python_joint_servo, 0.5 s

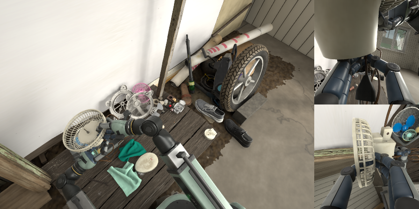R joints 0 115 40 36 -64 141, 638 -34 603, 69 54 -48, -36 -31 -88, 0, tips 0 9 138, 12 23 150, -12 23 150. L joints 1 78 167 110 -94 0, 629 -47 495, 2 -94 35, -98 5 17, 0, tips 0 6 144, 12 -1 145, -12 1 145. Torso joints 19. Camera 250 83 1340, 36 -43 -82, -68 -72 8
right.servo_j([-0.008, 2.000, 0.040, 0.637, -1.121, 2.458])
right.gripper.move(0.000)
right.move_thumb(0.000, 0.009, 0.138)
right.move_index(0.012, 0.023, 0.150)
right.move_middle(-0.012, 0.023, 0.150)
left.servo_j([0.020, 1.365, 0.167, 1.926, -1.644, -0.009])
left.gripper.move(0.000)
left.move_thumb(0.000, 0.006, 0.144)
left.move_index(0.012, -0.001, 0.145)
left.move_middle(-0.012, 0.001, 0.145)
torso.move(0.019)

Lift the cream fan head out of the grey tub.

right.servo_j([-0.007, 2.013, 0.041, 0.650, -1.112, 2.457])
right.move_thumb(0.000, 0.024, 0.125)
right.move_index(0.012, -0.018, 0.130)
right.move_middle(-0.012, -0.019, 0.129)
left.servo_j([0.008, 1.342, 0.098, 1.933, -1.364, 0.021])
left.move_thumb(0.000, -0.025, 0.122)
left.move_index(0.012, 0.024, 0.130)
left.move_middle(-0.012, 0.024, 0.130)
